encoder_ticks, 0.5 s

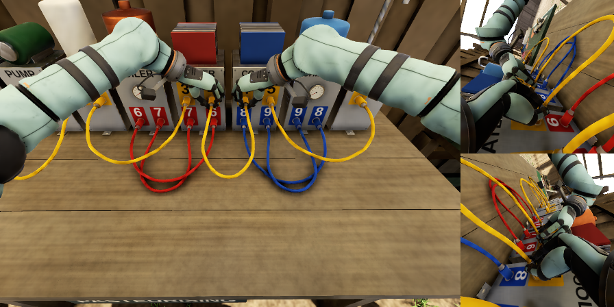R joints 108 49 -75 69 128 -53 -39, 702 -38 117, 41 10 -91, 10 98 15, 7, tips 16 28 104, 19 45 106, 3 50 106. L joints 103 44 -61 59 135 -71 -46, 704 53 117, 34 -15 -93, 3 99 -15, 6, tips 19 -33 103, 19 -50 105, 4 -53 106. Torso joints 112. Base. Head 0 27. Camera 245 0 392, 70 0 -71, 0 -100 0
3280,2603,1198,2839,3508,1447,1608,7,16,28,104,19,45,106,3,50,106,3219,2553,1349,2722,3580,1243,1528,6,19,-33,103,19,-50,105,4,-53,106,112,0,0,2048,2048,2357

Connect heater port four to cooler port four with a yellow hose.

3289,2623,1189,2881,3487,1462,1640,0,15,50,96,16,28,99,4,41,102,3219,2576,1344,2771,3565,1260,1557,0,15,-49,96,17,-38,100,4,-43,102,112,0,0,2048,2049,2357
